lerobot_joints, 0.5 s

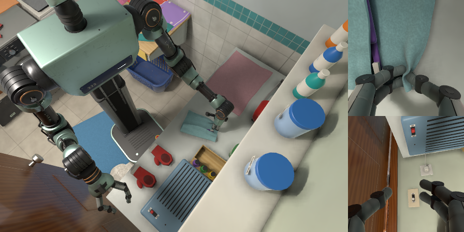R joints -4 12 137 7 -83 -81, 510 -260 1212, 77 0 -64, 0 100 0, 45, tips 0 -32 145, 12 31 146, -12 30 146. L joints 14 16 65 16 -79 -67, 477 371 875, 1 0 -100, -50 87 -1, 0, tips 0 9 141, 12 -8 144, -12 -9 144. Torso joints 939. Base. Camera 617 -85 2033, -28 24 -93, 65 76 0
{"right_j1.pos": -3.7, "right_j2.pos": 11.9, "right_j3.pos": 137.0, "right_j4.pos": 7.1, "right_j5.pos": -82.7, "right_j6.pos": -81.3, "right_grip.pos": 36, "right_thumb_x.pos": 0.0, "right_thumb_y.pos": -32.0, "right_thumb_z.pos": 145.2, "right_index_x.pos": 11.5, "right_index_y.pos": 30.6, "right_index_z.pos": 146.5, "right_middle_x.pos": -11.5, "right_middle_y.pos": 30.1, "right_middle_z.pos": 146.4, "left_j1.pos": 14.0, "left_j2.pos": 16.1, "left_j3.pos": 64.5, "left_j4.pos": 16.1, "left_j5.pos": -79.1, "left_j6.pos": -67.2, "left_grip.pos": 0, "left_thumb_x.pos": 0.0, "left_thumb_y.pos": 8.6, "left_thumb_z.pos": 141.1, "left_index_x.pos": 11.5, "left_index_y.pos": -7.8, "left_index_z.pos": 143.6, "left_middle_x.pos": -11.5, "left_middle_y.pos": -9.2, "left_middle_z.pos": 143.7, "t1.pos": 938.5, "forward.pos": 0.0, "left.pos": 0.0, "turn_left.pos": 0.0}

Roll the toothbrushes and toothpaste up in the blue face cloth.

{"right_j1.pos": -3.5, "right_j2.pos": 11.7, "right_j3.pos": 136.8, "right_j4.pos": 7.0, "right_j5.pos": -82.8, "right_j6.pos": -81.5, "right_grip.pos": 36, "right_thumb_x.pos": 0.0, "right_thumb_y.pos": -32.1, "right_thumb_z.pos": 145.2, "right_index_x.pos": 11.5, "right_index_y.pos": 31.0, "right_index_z.pos": 146.8, "right_middle_x.pos": -11.5, "right_middle_y.pos": 31.1, "right_middle_z.pos": 146.1, "left_j1.pos": 14.6, "left_j2.pos": 15.3, "left_j3.pos": 63.6, "left_j4.pos": 15.3, "left_j5.pos": -78.8, "left_j6.pos": -67.1, "left_grip.pos": 0, "left_thumb_x.pos": 0.0, "left_thumb_y.pos": -7.5, "left_thumb_z.pos": 134.0, "left_index_x.pos": 11.5, "left_index_y.pos": 5.6, "left_index_z.pos": 138.4, "left_middle_x.pos": -11.5, "left_middle_y.pos": 4.1, "left_middle_z.pos": 138.4, "t1.pos": 938.2, "forward.pos": -0.1, "left.pos": 0.2, "turn_left.pos": 0.0}
